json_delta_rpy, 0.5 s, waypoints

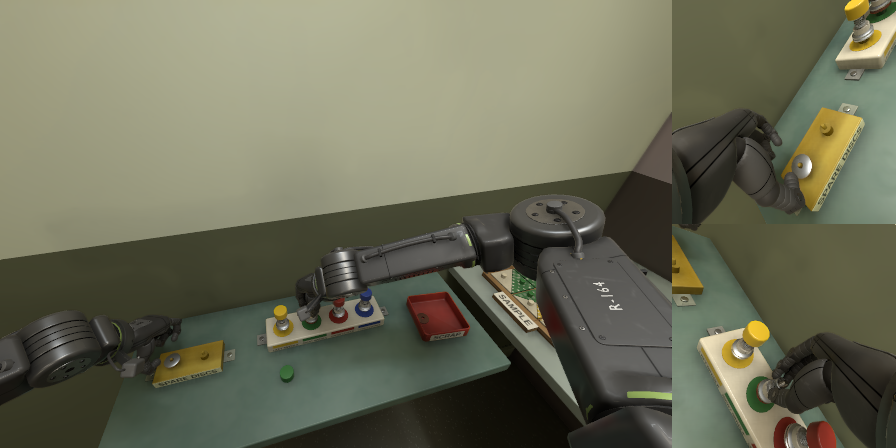R 519 -70 829, 0 0 -100, 93 38 0, 8, tips 13 28 104, 20 49 105, 5 48 105, -8 34 54, -18 33 49. L 504 217 817, 0 0 -100, -92 40 0, 23, tips 13 -14 90, 14 -64 92, 5 -37 62, -8 -34 55, -18 -33 50. Base. Camera 139 -23 1318, 80 -22 -56, -27 -96 0

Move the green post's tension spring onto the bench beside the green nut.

{"right": {"position": {"x": -0.1, "y": -0.3, "z": 18.8}, "grip": 0.00, "thumb": {"thumb_x": -0.4, "thumb_y": 4.1, "thumb_z": -0.8}, "index": {"index_x": -1.0, "index_y": -3.0, "index_z": -1.0}, "middle": {"middle_x": -0.1, "middle_y": -3.2, "middle_z": -1.1}, "ring": {"ring_x": 0.0, "ring_y": 0.9, "ring_z": -3.5}, "little": {"little_x": 0.6, "little_y": 1.0, "little_z": -2.2}}, "left": {"position": {"x": -0.1, "y": 0.0, "z": 0.0}, "grip": 0.30, "thumb": {"thumb_x": 0.0, "thumb_y": 0.5, "thumb_z": 0.5}, "index": {"index_x": 0.0, "index_y": -0.1, "index_z": 0.0}, "middle": {"middle_x": 0.0, "middle_y": -0.1, "middle_z": -0.6}, "ring": {"ring_x": 0.0, "ring_y": 0.0, "ring_z": 0.1}, "little": {"little_x": 0.1, "little_y": 0.0, "little_z": 0.1}}}
